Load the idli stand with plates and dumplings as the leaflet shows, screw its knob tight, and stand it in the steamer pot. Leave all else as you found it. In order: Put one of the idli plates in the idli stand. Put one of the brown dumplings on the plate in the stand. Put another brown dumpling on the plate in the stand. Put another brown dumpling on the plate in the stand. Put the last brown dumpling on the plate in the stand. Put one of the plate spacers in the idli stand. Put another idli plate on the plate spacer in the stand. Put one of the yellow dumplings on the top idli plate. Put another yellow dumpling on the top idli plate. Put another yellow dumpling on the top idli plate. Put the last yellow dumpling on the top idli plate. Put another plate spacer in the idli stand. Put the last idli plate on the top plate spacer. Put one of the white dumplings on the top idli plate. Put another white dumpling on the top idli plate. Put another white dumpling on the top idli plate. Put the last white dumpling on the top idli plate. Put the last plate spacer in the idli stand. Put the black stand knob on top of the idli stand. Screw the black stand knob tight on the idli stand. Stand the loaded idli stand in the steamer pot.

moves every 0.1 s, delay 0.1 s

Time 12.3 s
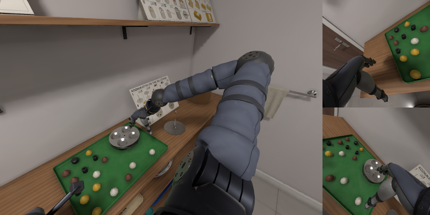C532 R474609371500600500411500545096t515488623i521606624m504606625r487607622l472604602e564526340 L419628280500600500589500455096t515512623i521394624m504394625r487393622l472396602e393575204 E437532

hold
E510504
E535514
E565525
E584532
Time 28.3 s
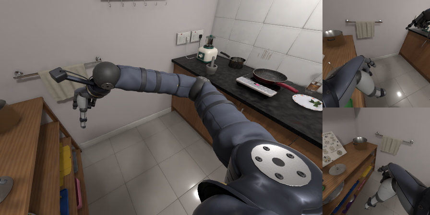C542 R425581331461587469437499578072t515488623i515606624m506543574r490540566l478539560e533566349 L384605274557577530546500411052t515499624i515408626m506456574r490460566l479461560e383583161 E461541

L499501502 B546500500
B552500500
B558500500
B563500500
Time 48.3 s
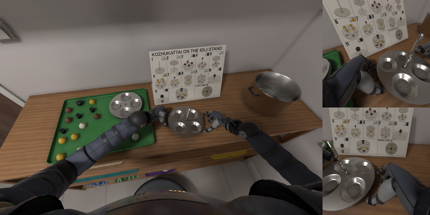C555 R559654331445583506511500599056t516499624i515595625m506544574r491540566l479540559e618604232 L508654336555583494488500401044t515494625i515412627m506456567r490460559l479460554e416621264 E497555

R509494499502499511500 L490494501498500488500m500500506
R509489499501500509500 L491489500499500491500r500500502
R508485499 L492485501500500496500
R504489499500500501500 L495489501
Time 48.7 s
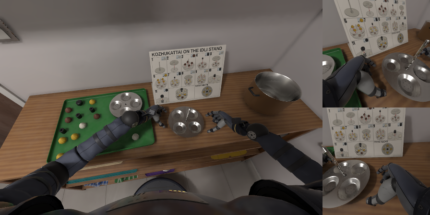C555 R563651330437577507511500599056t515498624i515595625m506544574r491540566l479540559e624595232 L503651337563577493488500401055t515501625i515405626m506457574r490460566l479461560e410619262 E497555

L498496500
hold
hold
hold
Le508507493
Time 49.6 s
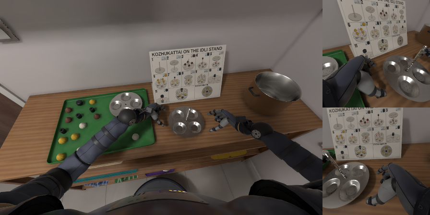C555 R564649330436577507511500599056t515498624i515595625m506544574r491540566l479540559e626593232 L502648337564576493488500401055t515501624i515405626m506457574r490460566l479461560e415623257 E497555

Le529513483
R500500500
hold
hold
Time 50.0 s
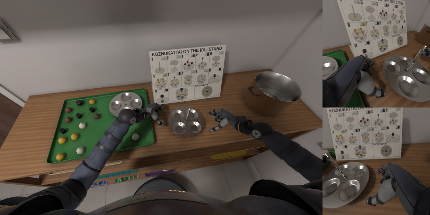C555 R564649330436577507511500599056t515498624i515595625m506544574r491540566l479540559e626593232 L502648337564576493488500401055t515501624i515405626m506457574r490460566l479461560e425628250 E497555

R502499501t500502500i500499500 L497500500
R510492503500496499500t500505501i500496501 L487496500500500502500t500491500i500508500
R519485505500492497500t500512501i500489501m500500498r500500498l500500499e519465518 L476493500500501503500t500488500i500511500
R526480509500489496500t500504500i500497500m500500499r499500500l500499500e514471515 L464492500500501504500t500489500i500511500e476493498
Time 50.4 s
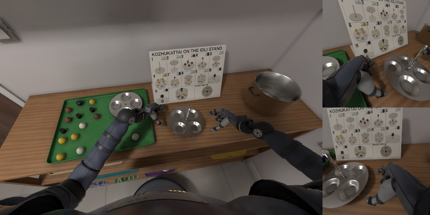C555 R568646331437577505507500600051t515502625i515592626m506544574r491540566l479540559e630585236 L498647337563577493488500401048t515497625i515410626m506457574r490460566l479461560e420627251 E497555

R529477510499486495500t500508500i500493500m500500498r499500499l500500499e507484510 L455493500501502506500t499500500i500500499
R529474510500483495500t500494499i500505499m500500501r500500501l500500501e503492510 L451493499501503507500t500489499i500511499m500500499r500500499l500500499
R528474510501483495500 L450494499501503507500t500498500i500503500m500499500r499500500l500500499
R528475510501483496500 L450495500501503507500t500497500i500504500m500500501r500500501l501500500
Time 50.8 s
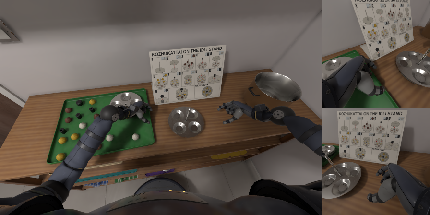C555 R579638334442581493488500599043t515508625i515587626m506544573r490540565l478539559e632580239 L481645337556582492486500401037t515489625i515418625m506457574r490460566l479461560e410623249 E497555

R528476509501484496500 L449496500501503508500t501491499i501510499m500500499r500500499l501500500
R526478508501486496500 L449496500501503509500t500499500i500501500m500501500r501500500
R523481507501489496500 L450497500501503509500i500497500
R518485505501492497500 L450497500502503508500m500500501r500500501
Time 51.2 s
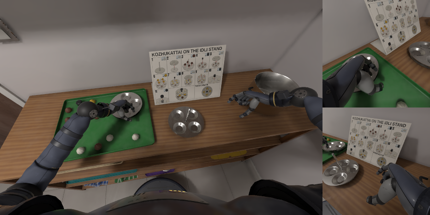C555 R591627338451585482465500594052t515501624i515592625m506544574r490540566l478539560e632579246 L458643337545589491481500402024t515481624i516427625m506457574r490460566l479461559e395615247 E497555

R514488504501494498500 L449497500502503508500
R508494502 L449498499502503509500
R502498501500499500500 L450499499502503509500
L450500499502503509500
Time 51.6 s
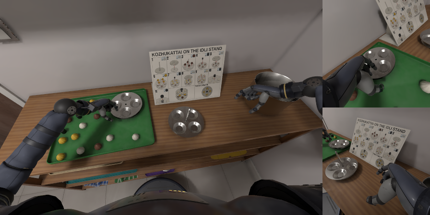C555 R598622339455587478457500590052t515501624i515592625m506544574r490540566l478539560e632578250 L432642337531595493476500403031t515485624i515421625m506457575r490460566l479461559e381603242 E497555

L449499500502503509500
L449500499502503508500
L450500499502503508500
L450501500502502508500e491487493
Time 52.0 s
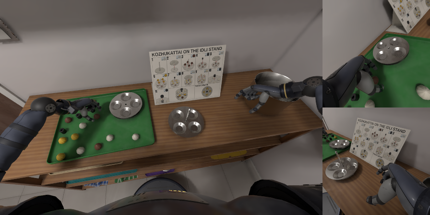C555 R598622340455587478456500590052t515501624i515592625m506544574r490540566l478539560e632578250 L409642336519598495472500404031t515485624i515421625m506457575r490460566l479461559e374594238 E497555

L450502500502502508500
L451503499502503507500
L453502499502502507500
L459503499502501506500
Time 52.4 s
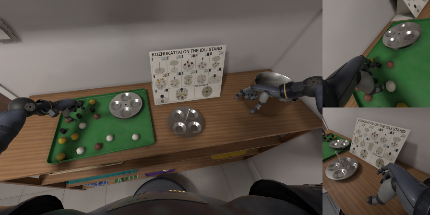C555 R598622340455587478456500590052t515501624i515592625m506544574r490540566l478539560e632578250 L389643336509600497468500405031t515485624i515421625m506457575r490460566l479461559e371590237 E497555

L466505500502502504500
L473505500501501503500
L481504500501501503500
L490502500
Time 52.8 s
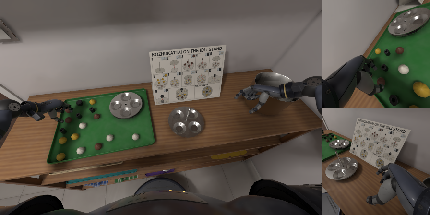C555 R598622340455587478456500590052t515501624i515592625m506544574r490540566l478539560e632578250 L373645336502600500466500406031t515485624i515421625m506457575r490460566l479461559e371589237 E497555

L497501500
hold
hold
L500507499t500494500i500504500
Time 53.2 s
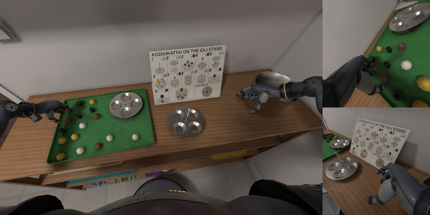C555 R598622340455587478456500590052t515501624i515592625m506544574r490540566l478539560e632578250 L371646336500600500466500406031t515485624i515421625m506457575r490460566l479461559e370589237 E497555

L500515499
L501519500t500494500i500505500
L500517501t500495500i500504500
L500513500t500496500i500504500
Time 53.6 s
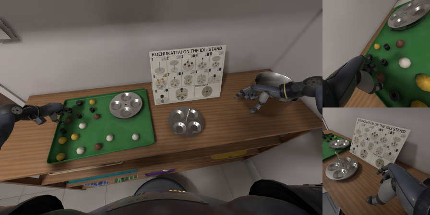C555 R598622340455587478456500590052t515501624i515592625m506544574r490540566l478539560e632578250 L371653336500600500466500406022t515478625i515426625m506457575r490460566l479461559e373592238 E497555

L500508500t500496500i500504500
Lt500496500
Lt500495500i500504500
Lt500498499i500502500m500500499r500500499
Lt500494498i500506499m500500497r500500497l500500498
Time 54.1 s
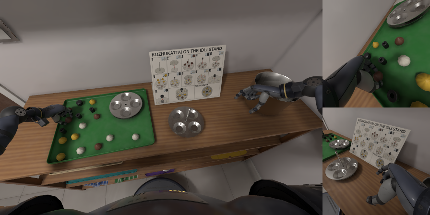C555 R598622340455587478456500590052t515501624i515592625m506544574r490540566l478539560e632578250 L371655336500600500466500406017t515475625i515429625m506457575r490460566l479461559e373593238 E497555

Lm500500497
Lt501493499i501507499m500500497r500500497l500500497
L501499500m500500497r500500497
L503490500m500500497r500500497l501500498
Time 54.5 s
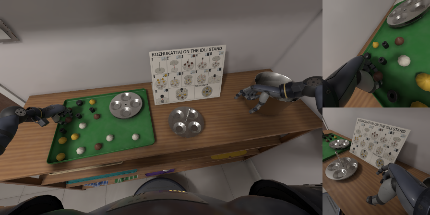C555 R598622340455587478456500590052t515501624i515592625m506544574r490540566l478539560e632578250 L371655336500600500466500406015t515474624i515430625m506457571r490460563l479461557e373593238 E497555

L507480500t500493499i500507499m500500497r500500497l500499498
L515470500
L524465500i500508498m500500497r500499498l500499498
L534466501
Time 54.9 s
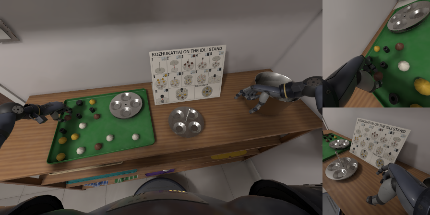C555 R598622340455587478456500590052t515501624i515592625m506544574r490540566l478539560e632578250 L376645337500600500466500406011t515471624i515433625m506457567r490460560l479460554e370588236 E497555

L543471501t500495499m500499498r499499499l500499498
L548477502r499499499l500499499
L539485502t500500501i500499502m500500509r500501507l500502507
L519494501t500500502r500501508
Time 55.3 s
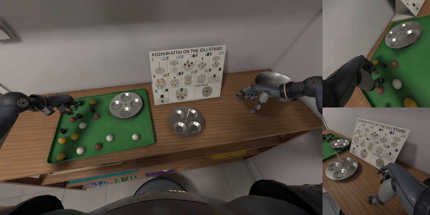C555 R598622340455587478456500590052t515501624i515592625m506544574r490540566l478539560e632578250 L394633337500600500466500406002t515465623i516438624m506456565r490459558l478459552e369587238 E497555

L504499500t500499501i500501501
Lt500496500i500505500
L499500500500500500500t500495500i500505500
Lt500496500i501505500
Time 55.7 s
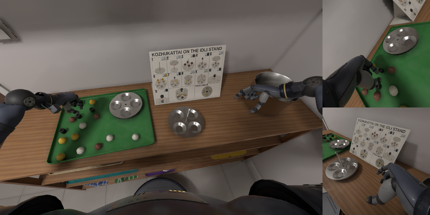C555 R598622340455587478456500590052t515501624i515592625m506544574r490540566l478539560e632578250 L397632337500600500466500406001t515464624i516439625m506456574r490460566l478461560e370587238 E497555

L501500500t500496500i501505500
L499501501t500505500i500497500
L489504505500499500500t500516500i499487500
L478508510500497500500t500524500i499479500
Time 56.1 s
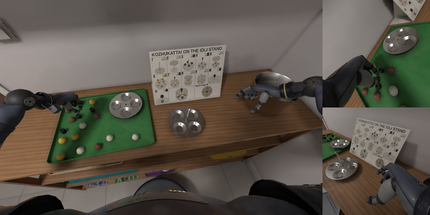C555 R598622340455587478456500590052t515501624i515592625m506544574r490540566l478539560e632578250 L397632337500600500466500406000t515460624i516444626m506456574r490460566l478461560e370587238 E497555

L468513514500495500500t500519500i499482500
L462515517500494500500
L460516519500493500500
L461515519500493500500
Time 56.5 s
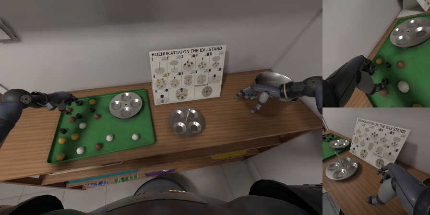C555 R598622340455587478456500590052t515501624i515592625m506544574r490540566l478539560e632578250 L384638343500600500472500404029t515484625i515422626m506456574r490460566l478461560e372590242 E497555

L466513516500494500500
L471511513501496501500
L477509511501497501500
L483506508500497501500
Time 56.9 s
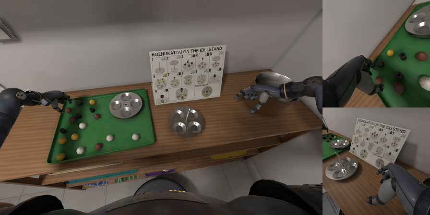C555 R598622339455587478456500590052t515501624i515592625m506544574r490540566l478539560e632578250 L369644350501600500480500402031t515485625i515421626m506456574r490460566l478461560e375592249 E497555

L490503504
hold
hold
hold
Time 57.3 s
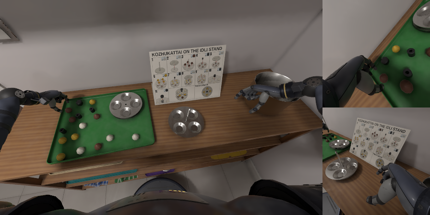C555 R598622339455587478456500590052t515501624i515592625m506544574r490540566l478539560e632578250 L364645353500600500483500401031t515485625i515421626m506456574r490460566l478461560e376593253 E497555

L500507500t500494500i500504500
L500515501i500505500
L501519500t500494500i500506500
L501517500t500495500i500506500
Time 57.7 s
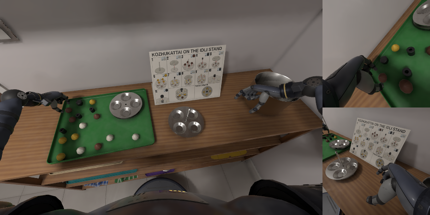C555 R598622340455587478456500590052t515501624i515592625m506544574r490540566l478539560e632578250 L364649353500600500483500401025t515481625i515424626m506456574r490460566l478461560e377594254 E497555

L501513500t500496500i500506500
L500508500t500496500i500506500
Lt500496500i500506500
Lt500498499i500503499
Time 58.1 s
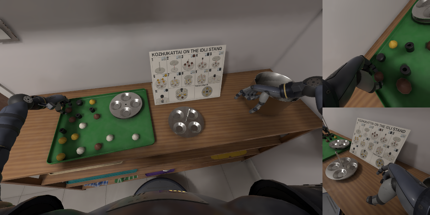C555 R598622340455587478456500590052t515501624i515592625m506544574r490540566l478539560e632578250 L364655353500600500483500401017t515476625i515431626m506456574r490460566l478461560e379596254 E497555

Lt500494498i501507498m500500498r500500498l501499498
Lt500492498i501508498m500500497r500500497
Lm500500497r500500497l501500497
Lm500500497r500500497l500500497
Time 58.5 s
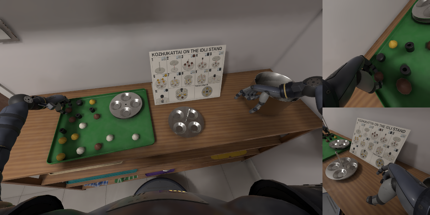C555 R598622340455587478456500590052t515501624i515592625m506544574r490540566l478539560e632578250 L364655353500600500483500401015t515475624i515433625m507456572r490460564l479460558e379596254 E497555

L500499500m500500497r500500497
L504491499m500500497r500500497l500500498
L510481499m500500497r500500497l500499498
L521474498
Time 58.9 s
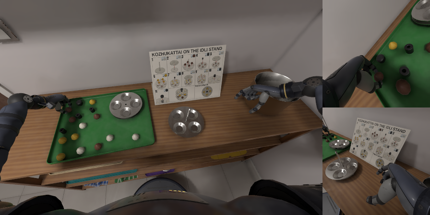C555 R598622339455587478456500590052t515501624i515592625m506544574r490540566l478539560e632578250 L366651353500600500483500401014t515474624i515433625m507456568r490460560l479460554e378595253 E497555

L532473497t501493499m500500497r500499498l500499498
L542476497
L549481497
L551485497r500498499
